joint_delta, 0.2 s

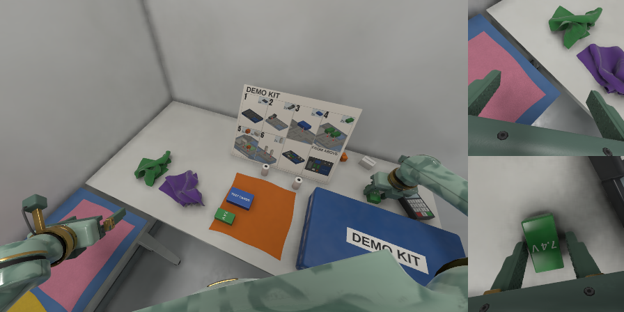R joints -10 61 -2 79 80 -73 42, 319 -596 23, 12 -8 -99, -49 -87 1, 49. L joints -19 50 -8 144 36 -84 69, 353 298 178, 67 1 -74, -1 -100 -2, 110. Torso joints 418. Base. Head -12 52. Camera 115 -15 649, 61 -12 -78, -20 -98 0

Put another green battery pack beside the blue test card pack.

R502499499498500500497497 B500500500
